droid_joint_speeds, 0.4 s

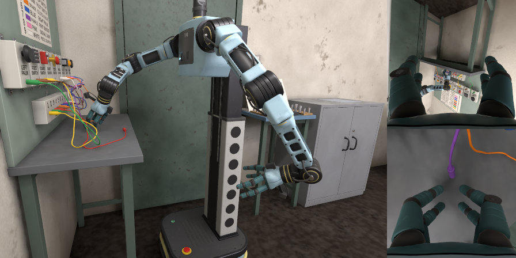R joints 69 24 -99 87 42 -92 -170, 520 -166 868, 34 -46 -82, -51 -82 25, 26, tips 18 -21 131, 19 21 131, -19 21 131, -19 -21 131. L joints -14 50 -118 43 67 98 -97, 3 365 724, 64 -67 -39, 68 72 -12, 112, tips 19 66 131, 19 -66 131, -19 -66 131, -19 66 131. Torso joints 761. Base. Camera 467 991 1101, -36 -90 -24, -93 37 2

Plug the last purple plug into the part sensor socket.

[-0.03, -0.02, -0.01, -0.21, -0.03, 0.13, -0.06, 0.77, 0.000, 0.000, 0.000, 0.000, 0.000, 0.000, 0.000, 0.000, 0.000, 0.000, 0.000, 0.000, 0.00, 0.00, 0.00, 0.00, 0.00, 0.00, 0.00, 0.00, 0.000, 0.000, 0.000, 0.000, 0.000, 0.000, 0.000, 0.000, 0.000, 0.000, 0.000, 0.000, 0.000, 0.000, 0.000, 0.000]
